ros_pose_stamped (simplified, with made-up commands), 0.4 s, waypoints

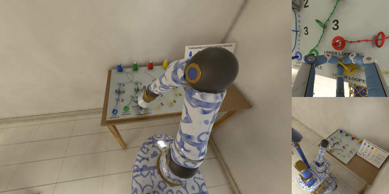R 434 136 796, 26 30 -92, -46 -80 -39, 11, tips 0 -13 132, 11 6 132, -12 6 132. Base. Head -6 51. Camera 15 143 1427, 62 -7 -78, -11 -99 0
pose: {position: {x: 0.4342, y: 0.1365, z: 0.7958}, orientation: {x: -0.945, y: 0.259, z: -0.086, w: 0.181}}
gripper: {position: 0.0108}
thumb: {thumb_x: 0.0000, thumb_y: -0.0135, thumb_z: 0.1319}
index: {index_x: 0.0113, index_y: 0.0060, index_z: 0.1324}
middle: {middle_x: -0.0123, middle_y: 0.0064, middle_z: 0.1322}
base: {forward: 0.0000, left: 0.0000, turn_left: 0.000}
head: {pan: -0.113, tilt: 0.897}

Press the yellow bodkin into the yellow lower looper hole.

pose: {position: {x: 0.4274, y: 0.1290, z: 0.8002}, orientation: {x: -0.979, y: 0.166, z: -0.094, w: 0.075}}
gripper: {position: 0.0078}
thumb: {thumb_x: 0.0000, thumb_y: -0.0132, thumb_z: 0.1314}
index: {index_x: 0.0092, index_y: 0.0056, index_z: 0.1314}
middle: {middle_x: -0.0106, middle_y: 0.0060, middle_z: 0.1312}
base: {forward: 0.0000, left: -0.0001, turn_left: 0.000}
head: {pan: -0.111, tilt: 0.897}
